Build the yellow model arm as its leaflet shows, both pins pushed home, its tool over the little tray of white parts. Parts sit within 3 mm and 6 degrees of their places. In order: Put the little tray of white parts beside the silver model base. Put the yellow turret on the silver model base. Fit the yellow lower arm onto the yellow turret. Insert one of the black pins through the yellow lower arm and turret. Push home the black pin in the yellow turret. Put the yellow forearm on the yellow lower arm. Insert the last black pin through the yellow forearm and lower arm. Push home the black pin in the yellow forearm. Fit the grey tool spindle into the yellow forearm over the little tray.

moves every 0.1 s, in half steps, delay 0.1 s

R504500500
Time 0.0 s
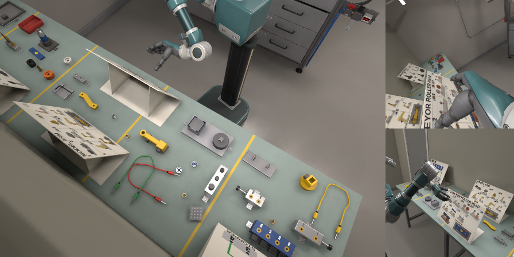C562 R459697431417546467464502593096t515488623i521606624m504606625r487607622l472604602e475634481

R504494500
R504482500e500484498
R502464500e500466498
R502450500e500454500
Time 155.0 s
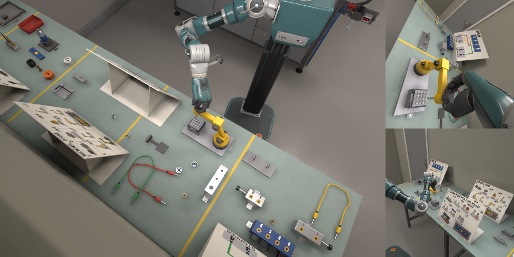C562 R508718384471595487544501410017t514528624i524559625m506562625r490543556l478542551e496706483

Rt501499500i500503500m500503500
R502498502t501495500i500507500m500507500r500499501l500499501
Rt501488500i500513500m500511500r500498504l500500503
Rt500487500i500515500m500513500l500499504
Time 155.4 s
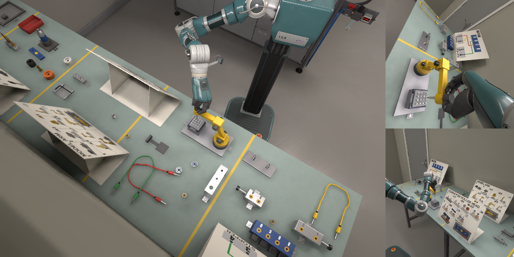C562 R508718384471595487544501410024t515525624i524564625m506566625r490542556l478542551e496706483

Rt500492500r500499507l501498506
Rt500498500i500505500m501505500
Rr500500504l500500502
Rr500500502l500500501
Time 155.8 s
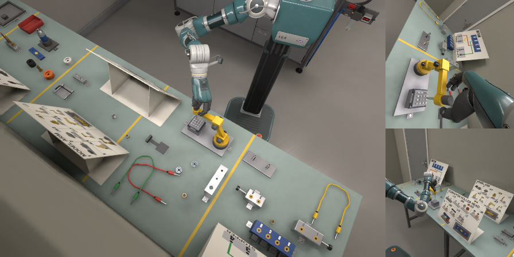C562 R508718384471595487544501410050t515514624i524578625m506579625r490540564l478540557e496706483

R504492502l500500501
R504482502r500500501
R504464502
R506446505l501499501
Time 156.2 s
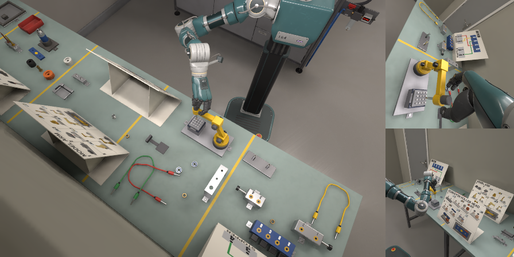C562 R508716384471595487544501410049t515515624i524579625m507579625r490540566l478540559e495705483

R513428515
R520418524
R523416532e489476485
R525424535e489472489
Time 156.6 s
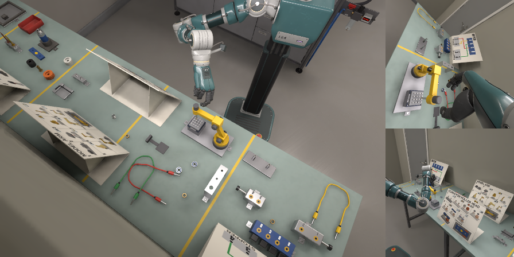C562 R510702387471595487544501410049t515515624i524579625m507579625r490540566l479539560e493700480

R521442528e491476493
R516460520e494482495
R509480509
hold
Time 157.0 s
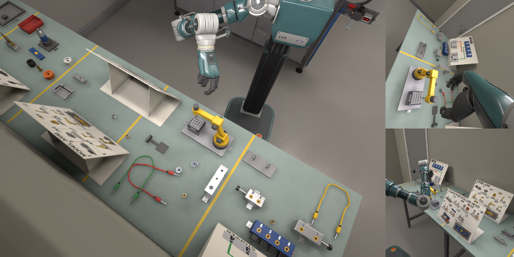C562 R513691392471595487544501410049t515515624i524579625m507580625r490540566l479539560e492696477

hold
hold
hold
hold
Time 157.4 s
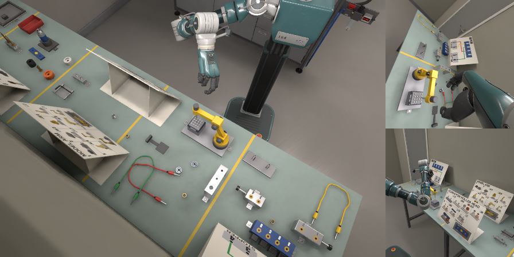C562 R513691392471595487544501410049t515515624i524579625m507580625r490540566l479539560e492695477

hold
hold
hold
R504498500
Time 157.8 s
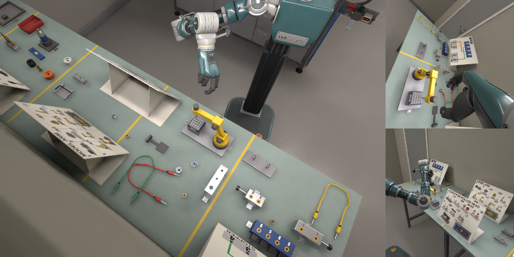C562 R513691392471595487544501410049t515515624i524579625m507580625r490540566l479539560e492695477

done
